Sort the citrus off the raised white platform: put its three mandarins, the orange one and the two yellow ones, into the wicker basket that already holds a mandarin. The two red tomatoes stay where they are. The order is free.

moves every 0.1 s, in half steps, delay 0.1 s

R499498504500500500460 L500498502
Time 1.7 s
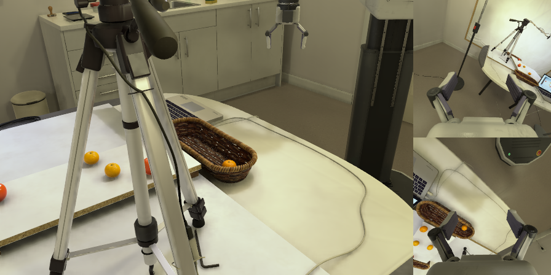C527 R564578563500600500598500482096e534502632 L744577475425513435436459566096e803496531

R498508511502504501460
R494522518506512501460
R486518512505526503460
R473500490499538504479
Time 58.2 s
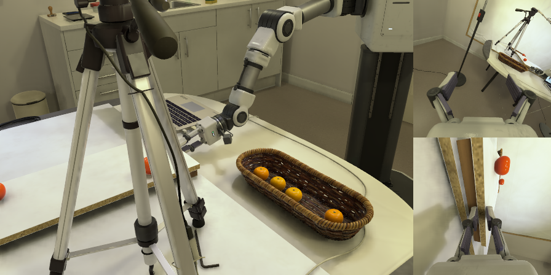C527 R476638506418526449478403486017e556560564 L744606475425513435436459566096e804526532

hold
R503502503
R503502505
R515498513
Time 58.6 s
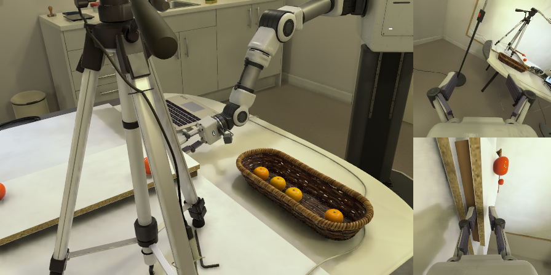C527 R477638505418526449478403486027e556560564 L744606475425513435436459566096e804526532

R530490523501500498515
R547470534506502492500
R557450540515504484500
R572438532521506478500
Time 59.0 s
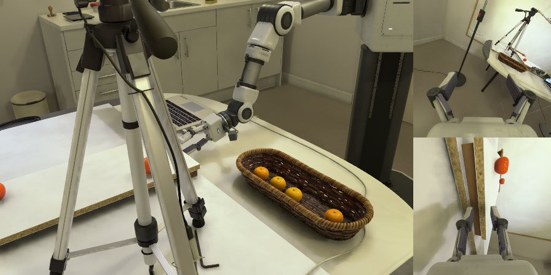C527 R481637508419528449477404485035e554552566 L744606475425513435436459566096e804526531

R585442518525508475500
R595460491525506475500
R599482466523506476500
R601496449521506478500
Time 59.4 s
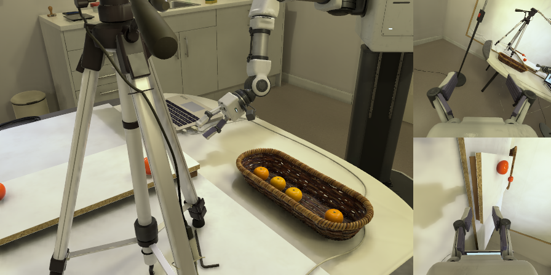C527 R498626513423548459461413472042e553530570 L744606475425512435436459566096e804526531

R602500446520506481500
R603500448520506481500
R603498448518506479500
R602498446518506479500
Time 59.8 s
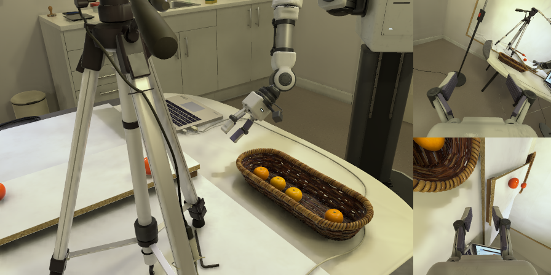C527 R518626502429563470448423462042e568523558 L744606474425513435436459566096e804526531

R602500446520504479500
R600500447520504479500
R600500447520504479500
R601500449520506479500
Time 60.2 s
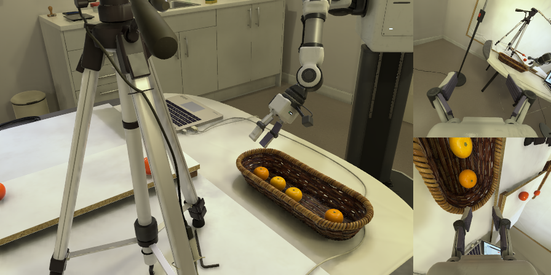C527 R538626491437576481437437455042e585521547 L744606475425513435436459565096e804526532

R601500449520504479500
R595500452518504479500
R586502456514504482500
R566502467511504485500
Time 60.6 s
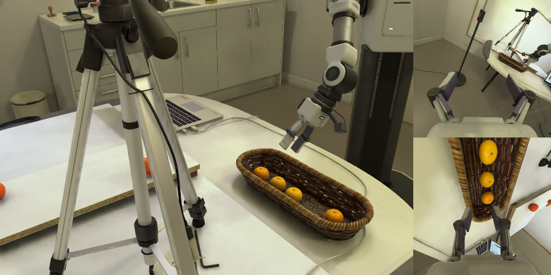C527 R558626480447585494428452450042e600525540 L744606474425513435436459565096e804526532

R544500479508502490500
R521500493504500493500
R506500501
hold
